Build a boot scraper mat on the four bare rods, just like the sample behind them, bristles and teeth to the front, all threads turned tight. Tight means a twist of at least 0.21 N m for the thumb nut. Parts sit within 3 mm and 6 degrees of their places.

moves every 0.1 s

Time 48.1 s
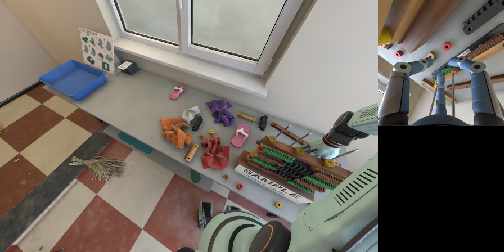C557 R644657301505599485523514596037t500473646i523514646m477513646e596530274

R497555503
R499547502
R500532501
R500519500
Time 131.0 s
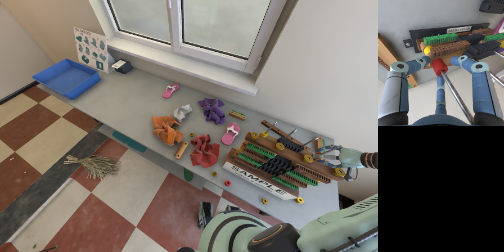C557 R669660308473586544455449573045t500468647i526515646m474515647e624548261

R500494500
R500487500
R500470500
R500452500
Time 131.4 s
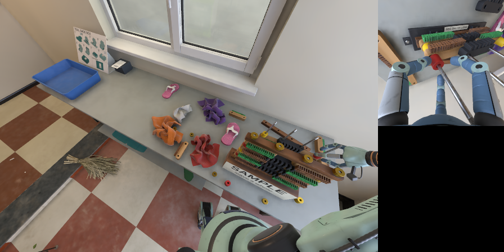C557 R669653308473586544455449573044t500470647i526515646m474515647e621544260

R500443500
R499440500t500495500i505503501m496503500
R493441502500500501500t500483500i515509501m485509500
R483445504t500480500i517510500m483510500
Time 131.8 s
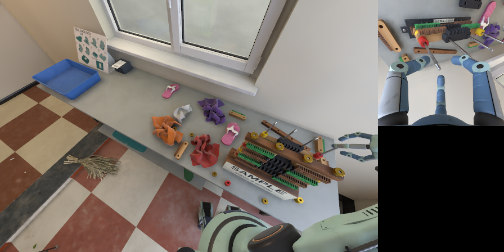C557 R668631308474586544455449573049t500467647i528516647m472516647e612532257

R468454507
R455464510
R448473512498502501500
R445479513497504502500
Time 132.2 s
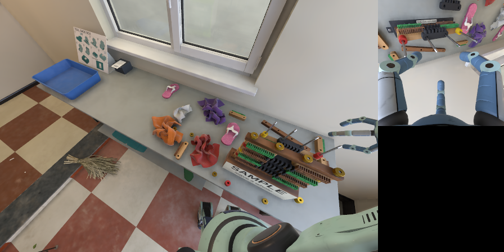C557 R650611313474586543456449574085t500449647i543525647m457525647e594518254

R443486514496506503500
R442491516495508503500
R442496517494509503500
R443499517493510503500
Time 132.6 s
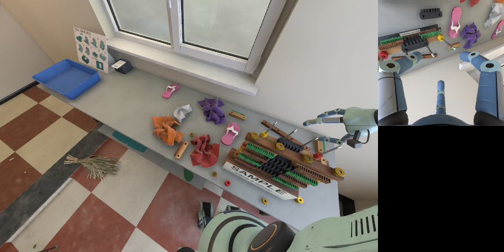C557 R624606319476588540467454582085t500449647i544525647m456525647e575510251

R444500518493511503500
R444500518493512503500
R443500517493512503500
R444499517493513503500
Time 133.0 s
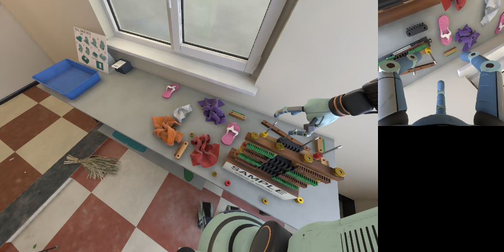C557 R599607327479592534485462591085t500449647i544525647m456525647e563507247

R445499518492514503500
R444500518492515503500
R444501518493516502500
R444500518493516502500
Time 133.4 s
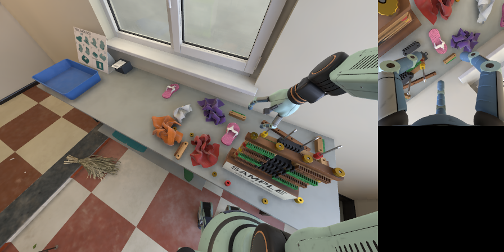C557 R574607335484595528507473596085t500449647i544525647m456525647e558506245

R445501516493516502500
R444503514492517502500
R444507509493517501500
R443511503493517501500
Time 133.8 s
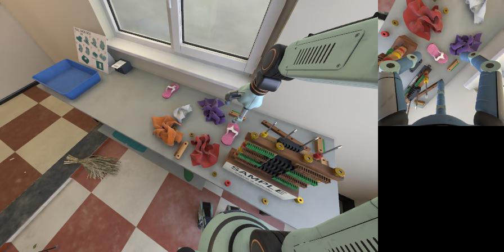C557 R549608340488597520532484593085t500449647i544525647m456525647e555507250

R444514497493517501500
R445518493494517501500
R448523492494516500500
R451529491494516500500
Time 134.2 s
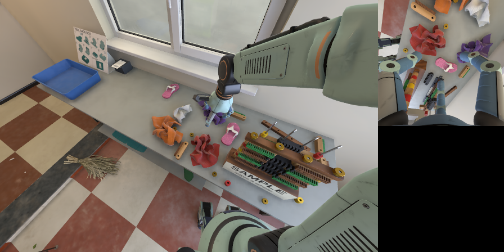C557 R528615338492599514552492585085t500449647i544525647m456525647e550510257

R458538492494516500500
R464545492495515500500
R469549493496514499500
R471552493496513499500
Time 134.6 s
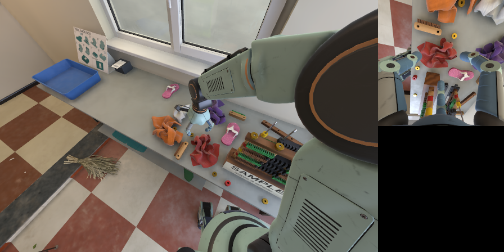C557 R510632334496600507570498571085t500449647i544525647m456525647e540517270

R471553493496512499500
R472552493497511499500
R472554493498509499500
R475553493498507500500
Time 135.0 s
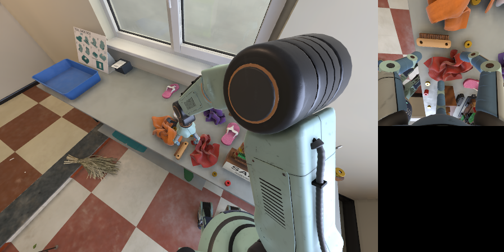C557 R497656331500600501582499558085t500449647i544525647m456525647e527530283

R480549495499505500500
R486542497500503500500
R492529498
R497517498
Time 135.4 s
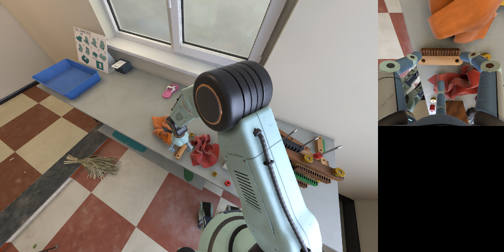C557 R489677329501600500585500552085t500449647i544525647m456525647e519542291

R499508499
hold
hold
hold
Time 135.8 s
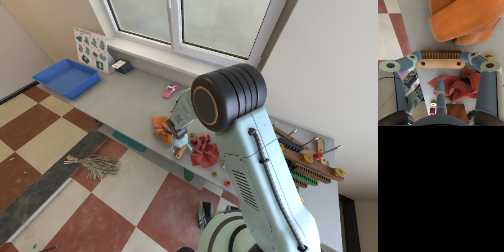C557 R489679329500600500585500552085t500449647i544525647m456525647e518543292

R497502502
R494506504
R495511503
R497514502t500506500i495497500m505497500
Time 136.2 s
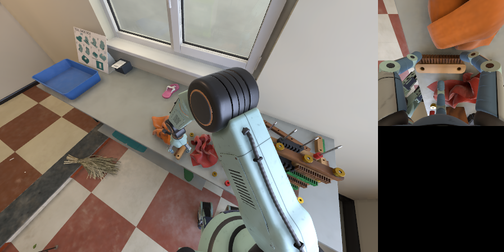C557 R487683330500600500585500552085t500449647i544525647m456525647e517546293

R498514501t500512500i490494500m510494500
R500511500i490494500m510494500
R500507499t500512500i490494500m511494500
R500503500t500511500i490494500m510494500
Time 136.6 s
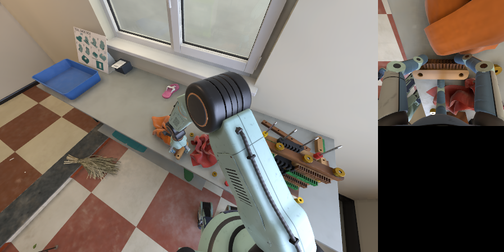C557 R487687330500600500585500552061t500461647i534519647m466519647e515549295

R500502500t500505499i495498499m505497499
Rt500505498i493497498m508495497
Ri494499498m510494497
R500500500t500507498i491498498m513493496
Rm512493497
Rm511493497
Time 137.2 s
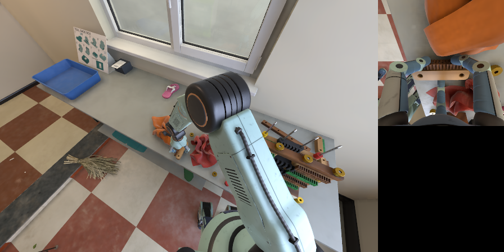C557 R487687330500600500585500552051t500468646i528515646m468519647e515550295

Ri493501499
Ri493502499
hold
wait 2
R503491501
